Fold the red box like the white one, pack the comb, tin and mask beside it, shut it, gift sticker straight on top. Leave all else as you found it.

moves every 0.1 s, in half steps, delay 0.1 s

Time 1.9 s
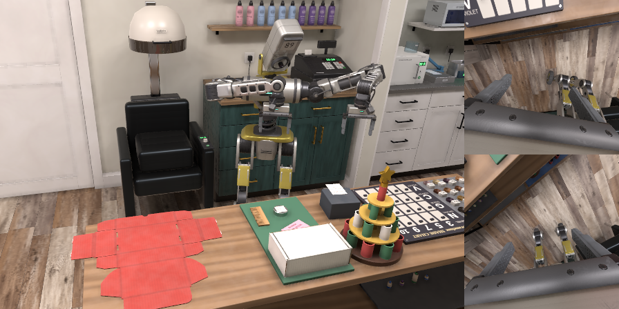C526 R551671660500600500400500507110e484632681 L645673670500600500400500507110e676620735

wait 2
R505500503502502498500
R510500511505506493500
R515498518508510489500e492494503
R522496523512514484500e490492504
R529492528515518481500e490494504
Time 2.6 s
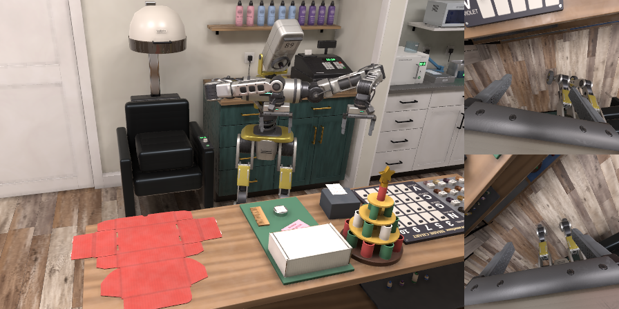C526 R554670663508600505401507514110e482631681 L645673670500600500400500507110e676620735

R534488537521522478500e488496504
R539482542527528476500e486494504
R544474548532534473500e483496505
R547466551540538471500e479492507
R549454553546542472500e481494507
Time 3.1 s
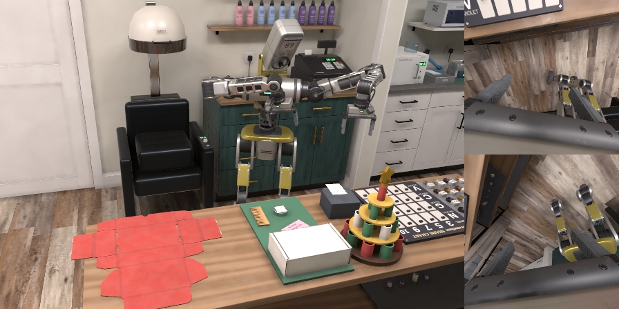C526 R565664675535590525413521545110e478630682 L645673670500600500400500507110e676620735

R551442553553546473500e481494507
R551430551560550472500e475492510
R548418545571552475500e473494510
R546406535579554477500e474492512
R542398522586556480500e474492512
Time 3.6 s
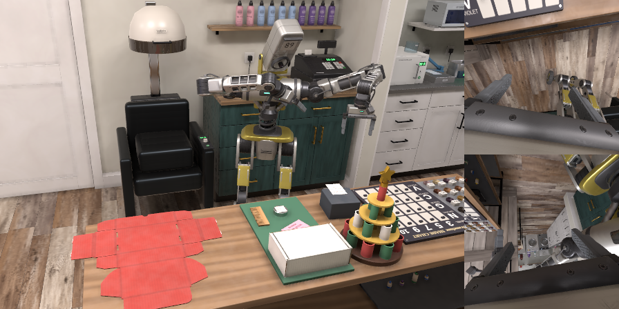C526 R577647687567560544444501583110e474628684 L645673670500600500400500507110e676620735

R533392507595556483500e474494512
R525388490603552486500e472492515
R518394471609550487500e474494514
R509402452616550490500e472492517
R498414438620546491500e470494517
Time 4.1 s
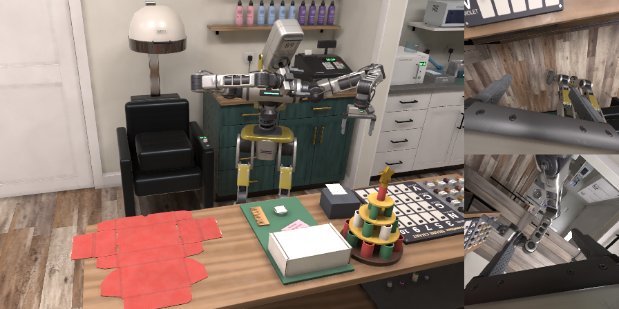C526 R585618685593509534483428567110e467625688 L645673670500600500400500507110e676620735

R488430425622544489500e472496517
R480452414624540489500e473494519
R471474409624538489500e475496518
R464496411621536487500
R459518417619536487500
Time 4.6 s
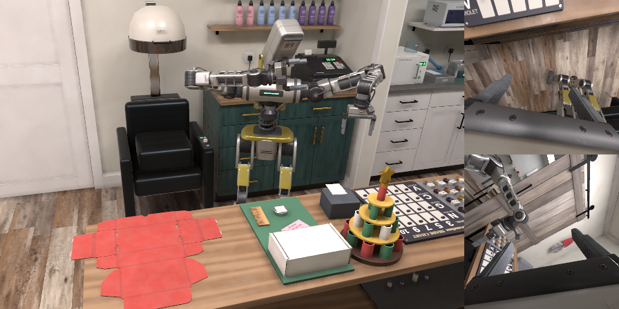C526 R580605663598485489482408466110e459623693 L645673670500600500400500507110e676620735

R456536426617536487500
R454550440613534486500
R450564453607534487500
R450572467601534488500
R453576483595532489500
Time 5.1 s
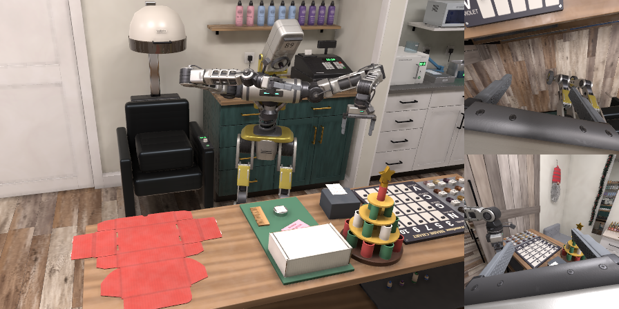C526 R566619646585511449450493414110e452622699 L645673670500600500400500507110e676620735

R455576495588530490500e484498515
R457572507580530493500e484494517
R460566516570528495500e488496514
R465560524562524496500e490498512
R470550525554522497500
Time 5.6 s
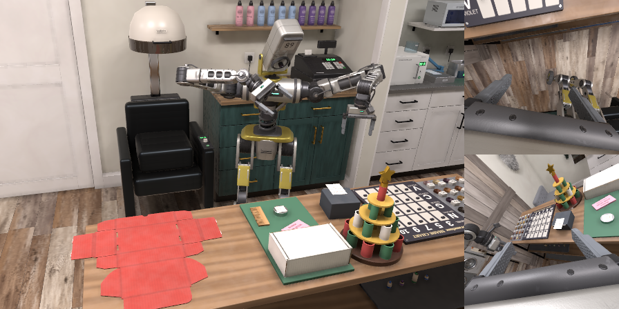C526 R555637647574542447433547443110e448622702 L645673670500600500400500507110e676620735

R475542524546518499500
R479534522536516500500
R485526519527512502500
R490518514518508501500
R495510507510504500500
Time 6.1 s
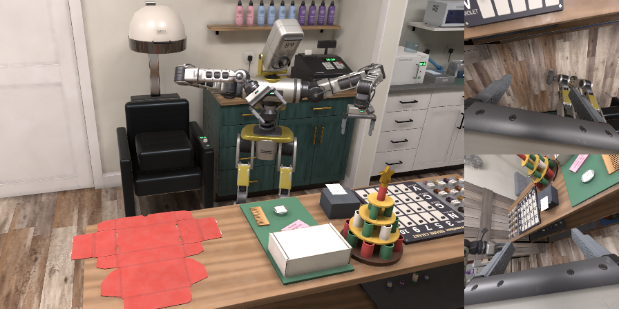C526 R549646654566560455426563475110e446622705 L645673670500600500400500507110e676620735

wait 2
R500500500
hold
L500500500500498500500
L502502502498496502500
L504504501499494504500
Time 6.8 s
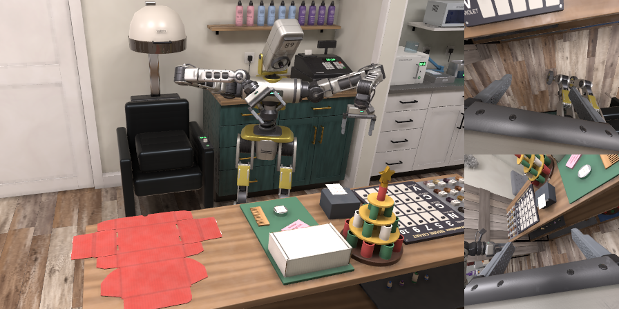C526 R549647654566561456426563476110e446622705 L645673670500600500400500506110e676620735

L505506503499492506500
L505508503497490507500
L505510503497490509500e510526513
L502512502498488511500
L498514500498488512500
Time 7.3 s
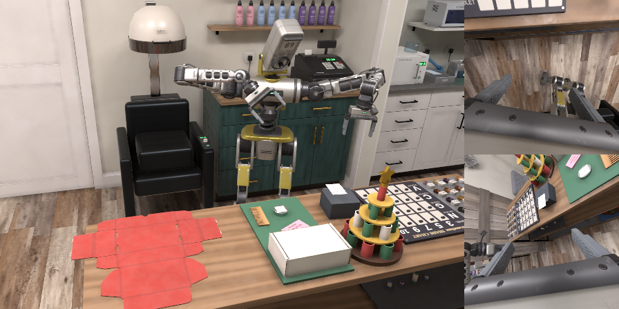C526 R549647654566561456426563476110e446622705 L646675670492600497400492496110e679627738

L494516499496488513500
L488518498496488515500e511548504
L481518495498488514500e510552496
L474518490499490516500e506550489
L466518487499492516500e505552483
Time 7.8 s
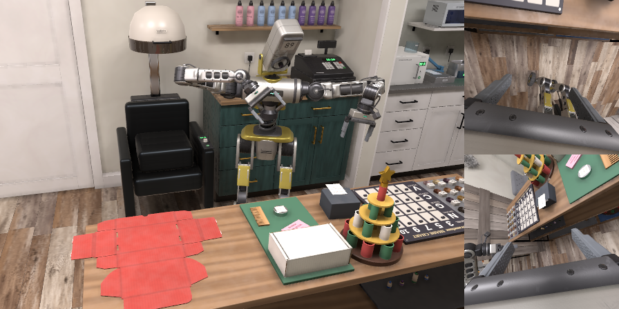C526 R549647654566561456426563476110e446622705 L643680669480598493403480487110e681637739

L457516485499494516500e502552473
L451512482498498514500e497552470
Re500500500 L442508479498500512500e494546460
L434504478498502512500e491538453
L428498477498504511500e485532444
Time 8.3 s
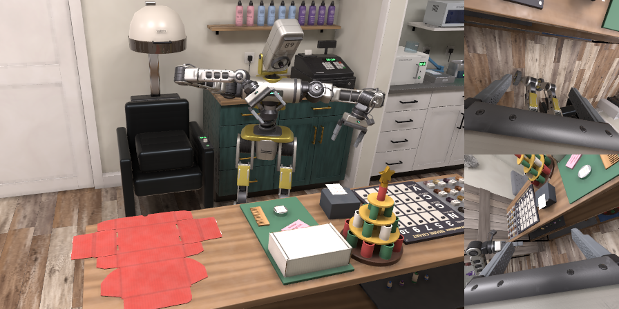C526 R549647654566561456426563476110e446622705 L628683664466594491408465484110e681652729

L426494477499506506500e482526440
L424488480497508505500e475514433
L422484482496510501500e476502435
L425480486495510497500e471494434
L427478487493510495500e470484438
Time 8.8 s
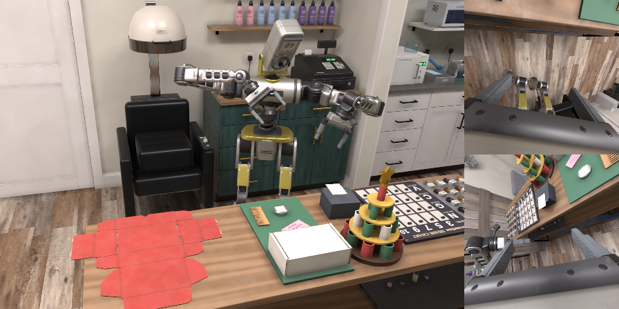C526 R549647654566561456426563476110e446622705 L609680659463593492408463491110e676656715

L432476491493510491500e466474439
L438476494492510489500e467466444
L443476495490508487500e468460450
L449478498490506485500e465456457
L457478499489506483500e466450463
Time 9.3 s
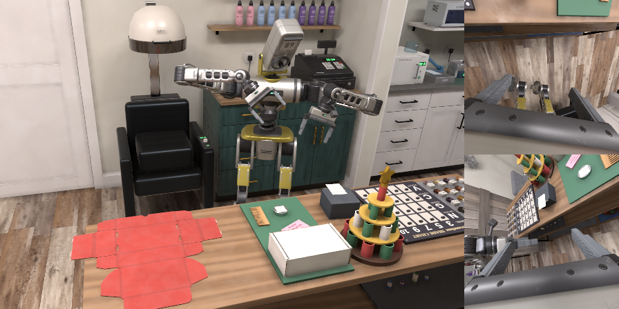C526 R549647654566561456426563476110e446622705 L591673657474596487404474503110e665646696

L465480499487504482500e469452470
L471480498487502484500e468454475
L476482500489502483500e471452480
L482484499490502485500e474452488
L486486498490500487500e476458492
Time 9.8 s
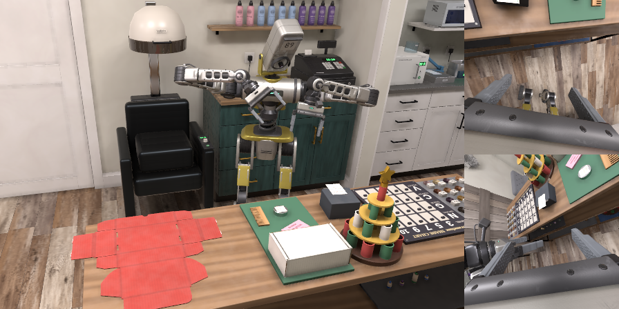C526 R549647654566561456426563476110e446622705 L583669657488597478401489507110e658635691

L489488498490500487500e479466493
L491490497490500489500e483470497
L496492499493498493500e486476498
L498494498495500495500e492484499
L498496500497500496500e494490499
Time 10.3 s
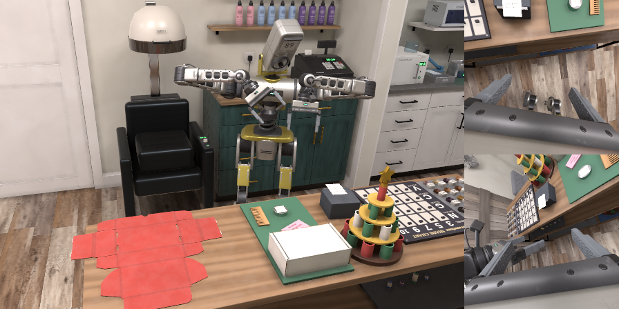C526 R549647654566561456426563476110e446622705 L581666656497595470400499507110e652626689

hold
L500500500
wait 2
R476512504506504513500
R453526507510508527500
R443530511511510531500
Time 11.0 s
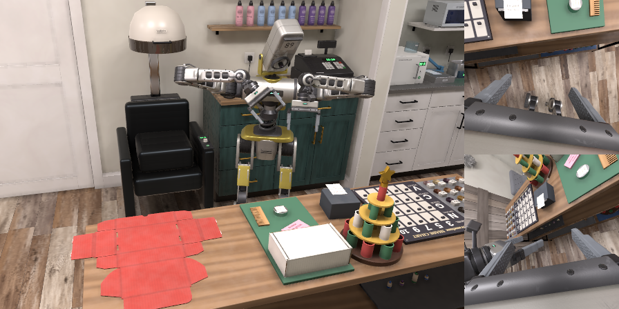C526 R545649654561566456422559480110e445621706 L581666656498595469400500507110e652625689

R443530511511510533500e498478514
R443530511511512533500e502476514
R443530511511512533500e504482510
R441530511513510532500e503486506
R443528511513510532500
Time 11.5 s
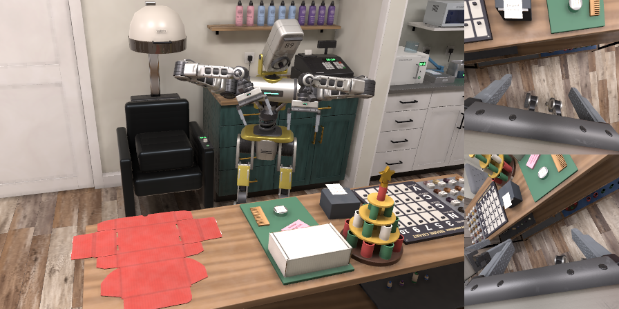C526 R531656657537583459407537492110e445617709 L581666656498595469400500507110e652625689

R443528511511510531500
R443528511511510531500
R441526511511512533500
R445524511511510531500
R467514507507506519500
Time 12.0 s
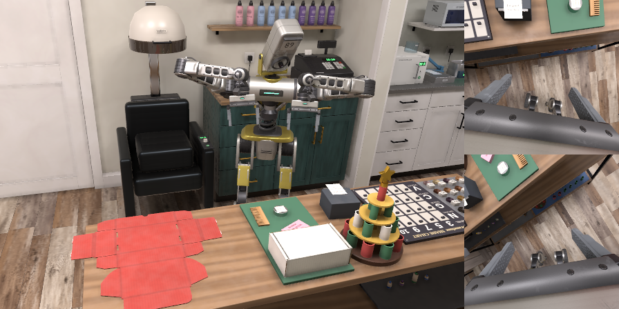C526 R515664660507594466400509504110e446614709 L581666656498595469400500507110e652625689

hold
hold
hold
hold
R500500500
B500500495
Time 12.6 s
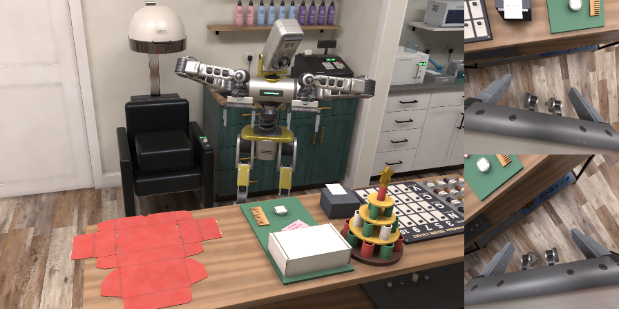C526 R511666661498595469400500507110e447614709 L581666656498595469400500507110e652625689

B500500485
B500500474
L498500500 B500500464
R498500500 B500500455
L498500500 B500500447
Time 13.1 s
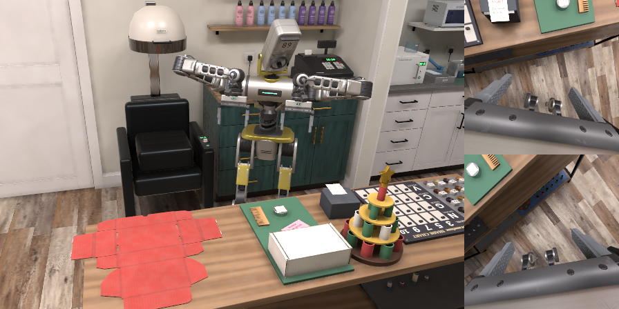C526 R501666666495595470402500518110e442614721 L570666654495595470402500518110e643625679

R498500502 B500500439
B500500433
L498500500 B500500428
B500500424
B500500421
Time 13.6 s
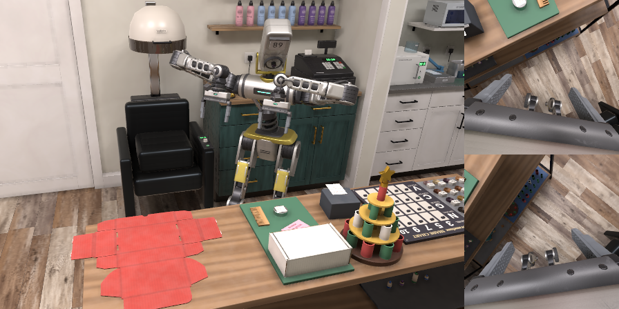C526 R478666683487595472409500542110e435614751 L541666653487595472409500542110e619625658

B500500420
B500500420
B500500422
B500500426
B500500431
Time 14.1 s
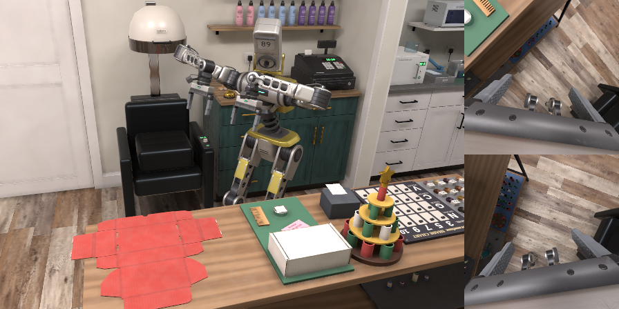C526 R460666706480595476424500565110e436614779 L513666660480595476424500565110e593625646

B500500437
B500500444
B500500452
L502500498 B500500460
R500500498 B500500470
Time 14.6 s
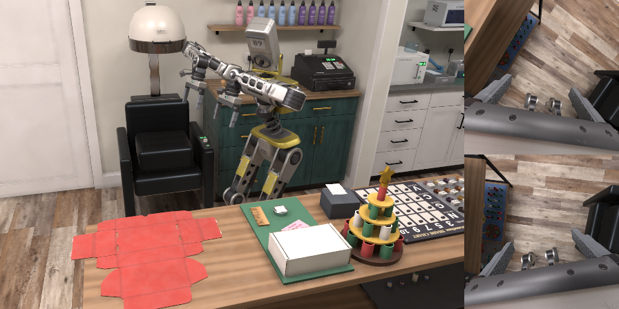C526 R450666729475595482441500580110e445614808 L491666672475595482441500580110e562625639

B500500481
B500500492
R502500498 L502500498 B503500498
B508500500
B515500500
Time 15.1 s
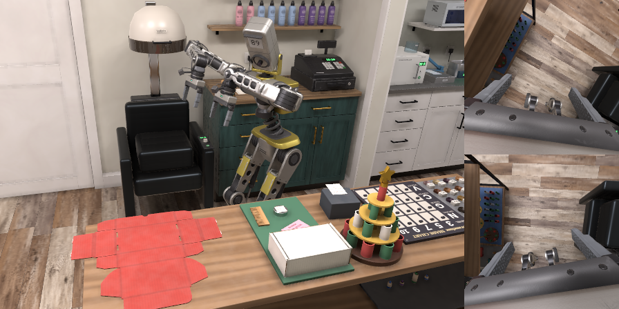C526 R448666732474595482443500582110e446614812 L488666674474595482444500583110e558625639

B522500500
B529500500
B535500499
B540500499
B546500499
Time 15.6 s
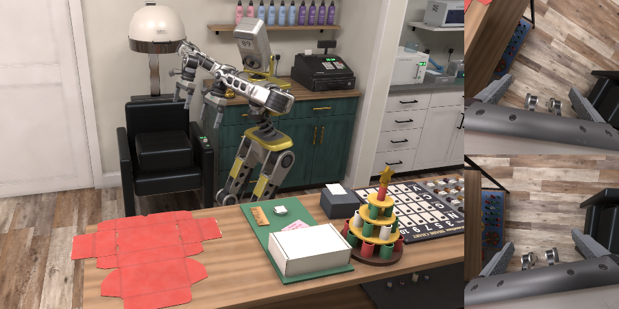C526 R436666723474595483444500583110e436614804 L476666665474595482444500583110e547625632

B551500500
B556500500
B560500499
B564500499
B567500499
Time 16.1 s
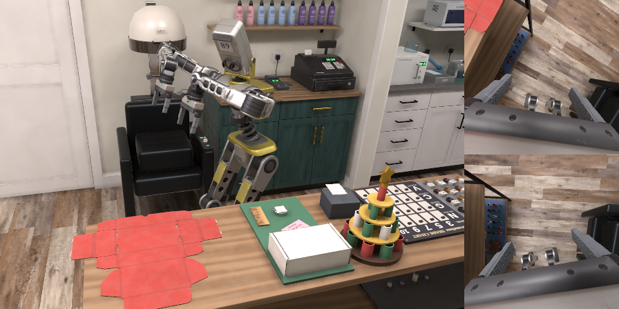C526 R412666707474595483444500583110e412614789 L451666649474595483444500583110e523625615

B569500499
B571500499
B572500500
B572500500
B572500499
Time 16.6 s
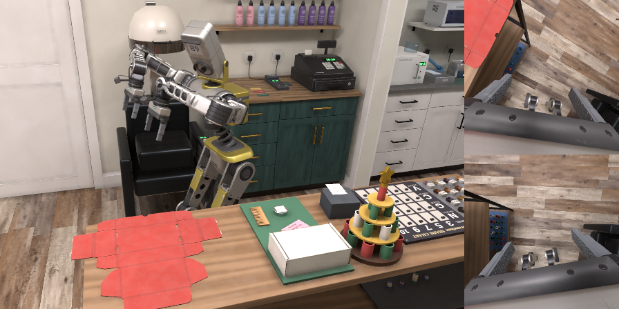C526 R380666685475595483444500583110e381614768 L419666627474595483444500583110e491625594

B572500499
B571500499
B569500499
B566500499
B562500499
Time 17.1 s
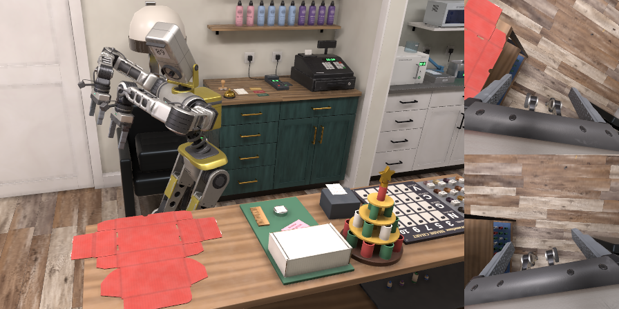C526 R345666662474595483444500583110e343614742 L383666604474595483444500583110e453625569

B558500500
B554500500
B550500499
B544500499
B538500500
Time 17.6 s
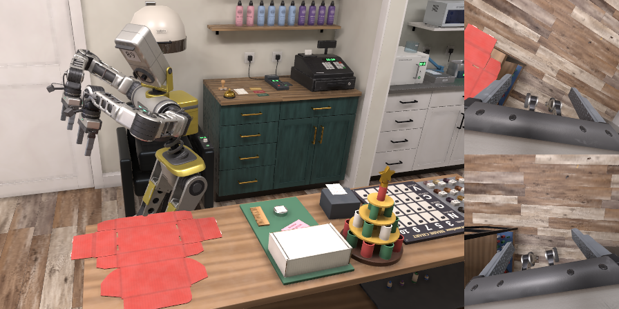C526 R322666648474595483445500583110e323614729 L361666589474595483445500583110e433625555

B532500500
B527500500
B520500500
B513500500
B506500500
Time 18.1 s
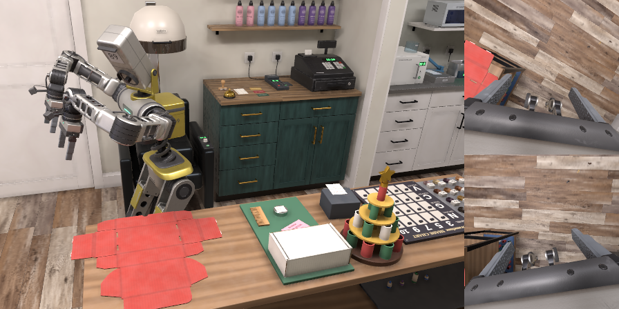C526 R310666639475595483444500583110e308614719 L348666581474595483445500583110e418625545

B501500502
B499500508
B500500517
L500500500 B501500526
B501500534
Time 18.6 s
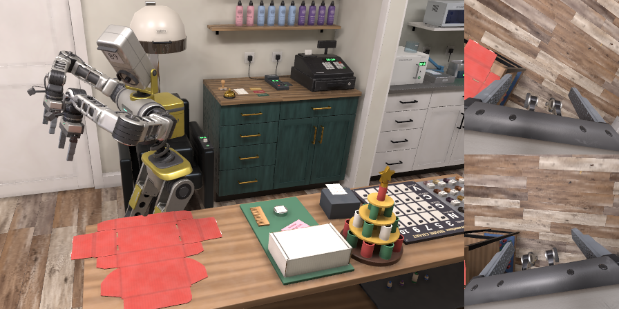C526 R311666636475595482442500581110e307614717 L351666579475595482442500581110e421625545

L502500500 B500500541
R502500498 B500500547
B500500554
B500500560
B500500566
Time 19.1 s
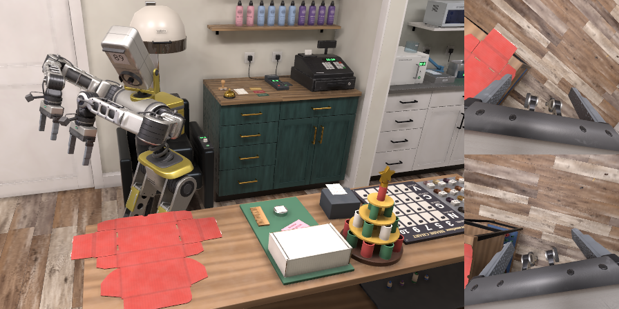C526 R318666618479595478428500570110e300614698 L368666569478595478428500570110e440625548

L502500500 B500500571
B500500575
B500500577
B500500580
B500500582
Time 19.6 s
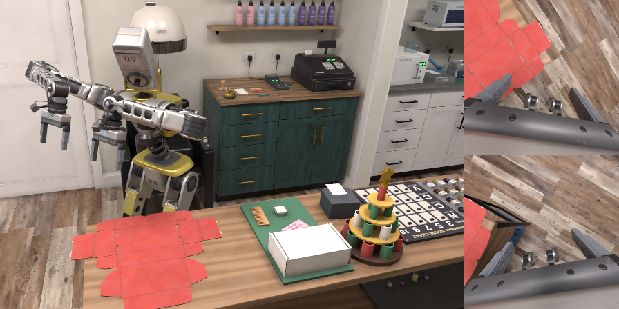C526 R337666591486595473411500545110e296614659 L400666560486595472411500545110e478625563

B500500583
B500500583
B500500582
B500500580
B500500578
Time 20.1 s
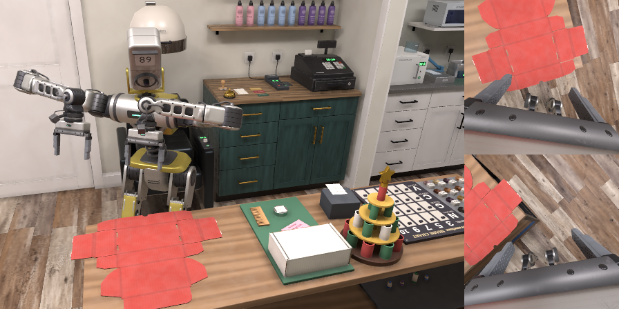C526 R365666571495595470401500515110e305614623 L434666560495595469401500515110e507625588

B500500575
B500500571
B500500566
B500500561
B500500555
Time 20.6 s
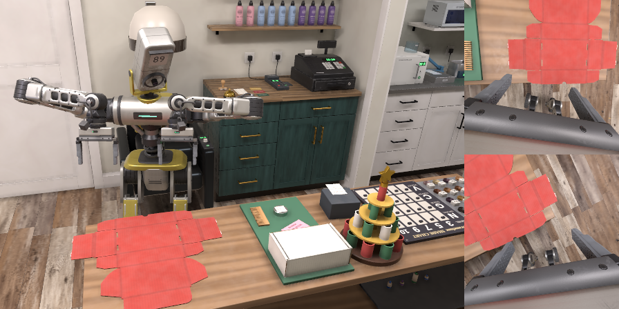C526 R391666561503595469401500489110e320614596 L461666569503595469401500489110e524625615

B500500548
B500500541
R498500500 L498500498 B500500534
B500500526
B500500518
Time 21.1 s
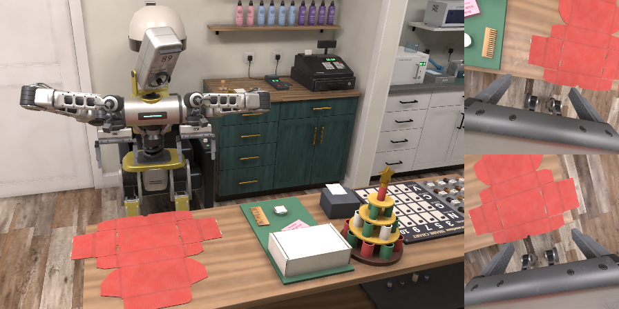C526 R407666559508595470403500474110e331614583 L475666577508595470403500474110e531625631

R498500500 B500500510
hold
hold
hold
hold
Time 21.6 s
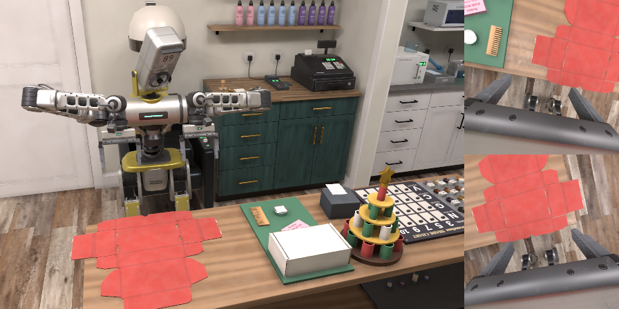C526 R409666559508595470404500473110e332614582 L476666578509595470404500473110e531625633

R477536485508500501460 L488538490507500505460
R455572471516498501460 L476576479515500508460
R443590462520498501460 L470594474518500509460
R444588464520498501479 L472592476518500509480
R446586468518498501500e472544502 L474590478518500509500
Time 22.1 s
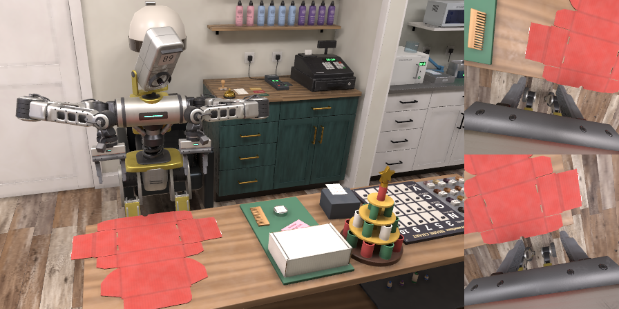C526 R399681553508598482404503472053e326622581 L471682574503598480404498472049e529631627

R448586468518498501500 L475590480518500509500e478538465
R455592475521498503500 L479592483516500510500
R467598483519500503500 L484594490516500510500
R482602491512500502500 L491596497511500508500
R493598497506500501500 L498590500
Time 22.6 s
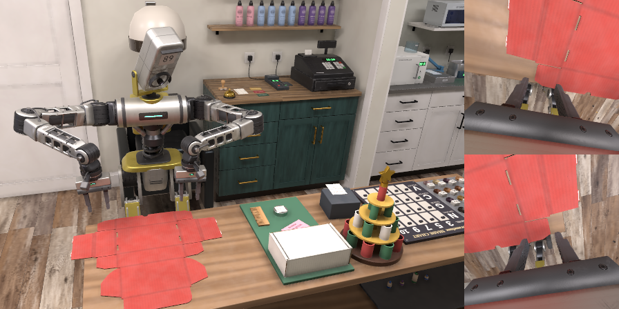C526 R388706546506600500404506471050e322635580 L466707570495600497404494471050e524643618

R500560500502500500500e509518491 L500556500502500502500
R500520500 L500518500
hold
hold
R504510501 L498510498
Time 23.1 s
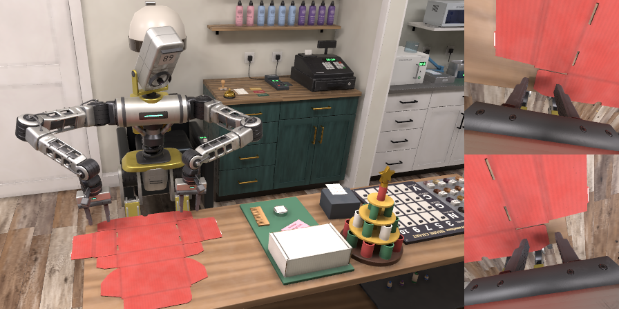C526 R388717546506600502404507471050e324640578 L466717570493600498404493471050e523650617

R507522503502500498500 L493522497498500502500
R509530503 L492530499
R509526503500500498500 L491526497
R515516504500500498500 L485516496500500502500
R519508507502500498500 L481506495
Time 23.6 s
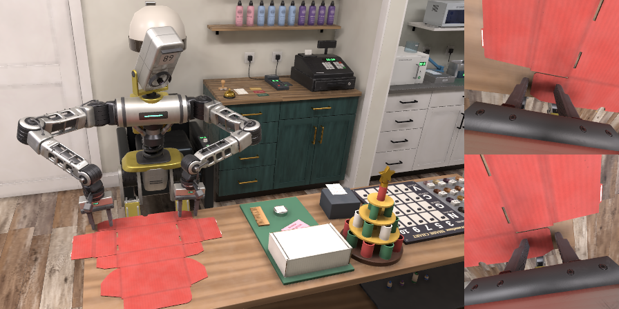C526 R390722547508600502405508471051e325642577 L464722569492600498405492471050e522653616

R517506505 L483506495499500504500
R511504504 L487502496
R511490504501498494500 L489490498e502492502
R513474504503498491500 L487474496499500506500e502482500
R517460505502500489500e491486507 L481460495498500511500
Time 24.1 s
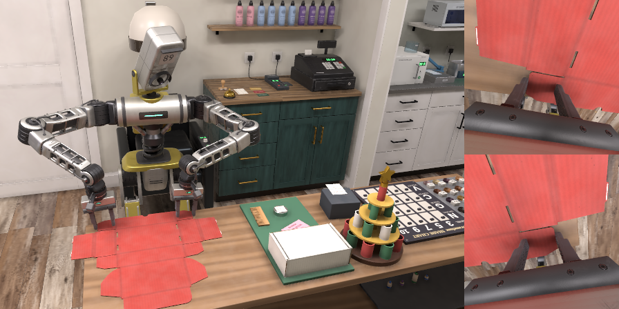C526 R391721547508600503405509471052e326642576 L462721569492600498405492471051e521653615

R522460509502500489500 L477458496496502511500
R528462510502498489500 L472460492496502513500
R526472508504498487500 L475472494496500513500
R500492502 L500492500
R475516494 L526516508
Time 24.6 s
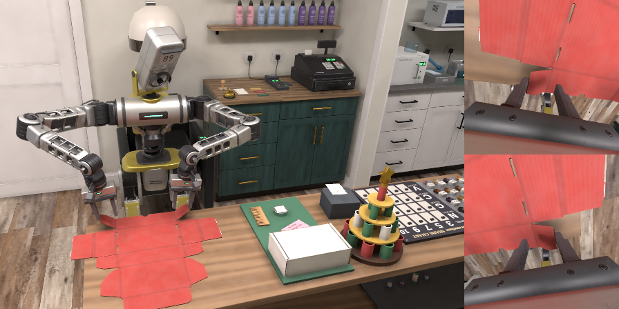C526 R394712548515599504405515471051e325639577 L459712568486599495406485471050e522648616

R472540492 L528540510
R485550496 L513550506
R506536501 L493536497
R521510505 L480508491
R525484506 L474484492
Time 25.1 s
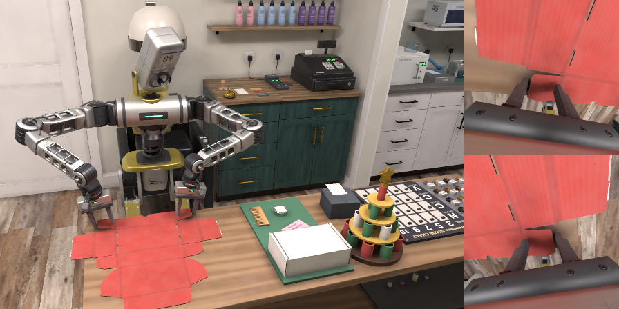C526 R391721547517598505406517471050e322643578 L462721568484599495406483471050e525653619

R528468508 L470470493
R538460512500500500500e517476491 L462460490
R541464514500498500500e524474488 L458462488500502502500
R526478508 L472478492
hold
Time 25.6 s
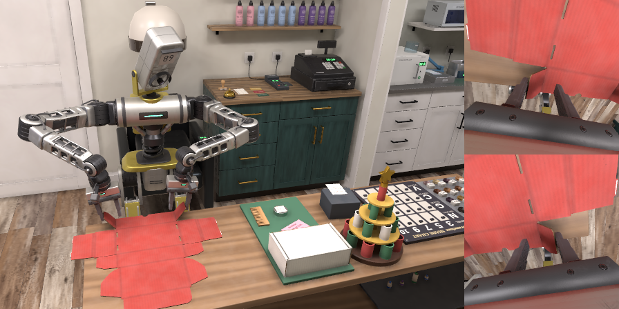C526 R398712549514599504405515471050e327638576 L455712566485599496405485471050e519649613

hold
L500498500
hold
R500500500500500500460 L500500500500500500460
R500500500500500500460 L500500500500500500460
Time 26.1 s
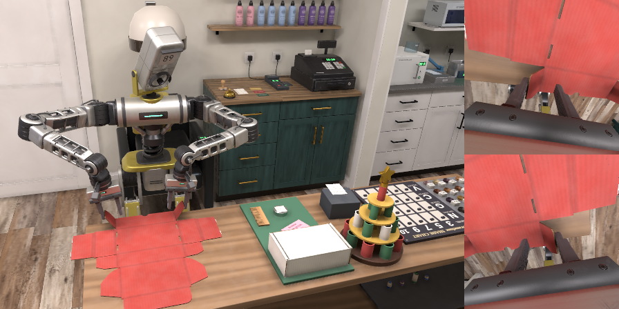C526 R399712549515599504406516471050e327638576 L455712566485599496405484471045e519649613

R502500500500500500460 L500500500500500500470
R502500500500500500488
hold
hold
R514500510 L514500510
R529500520 L529500520
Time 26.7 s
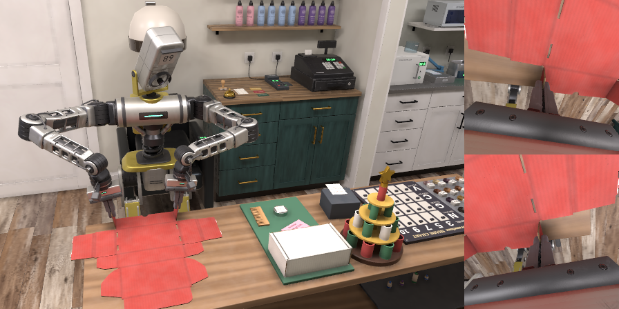C526 R399712550515599504405515471002e328638575 L455712567485599496405484471002e520649614

R540500524500498500500 L541500526500498500500
R545500525 L543500528
R547500529 L545500529
R547500529500498500500 L545500529500498500500
R543500526 L541500528
